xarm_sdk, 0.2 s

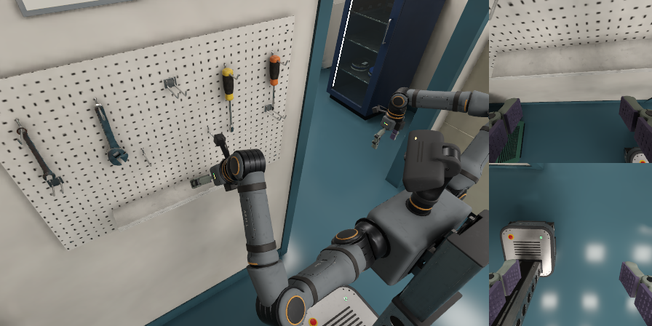R 401 -337 -18, 0 0 -100, 0 -100 0, 106. L 413 482 193, 67 13 -73, 3 -99 -15, 104. Camera -156 715 829, 62 -38 -69, -52 -85 0
right.set_servo_cartesian([401.4, -336.9, -17.7, 179.9, 0.1, 0.0])
right.set_gripper_position(850)
left.set_servo_cartesian([413.2, 481.9, 193.0, -168.1, -41.5, -6.5])
left.set_gripper_position(838)

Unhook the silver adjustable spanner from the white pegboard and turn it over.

right.set_servo_cartesian([401.7, -336.5, -18.0, 180.0, 0.0, 0.0])
left.set_servo_cartesian([415.3, 492.3, 192.9, -178.0, -42.4, 4.3])
left.set_gripper_position(536)
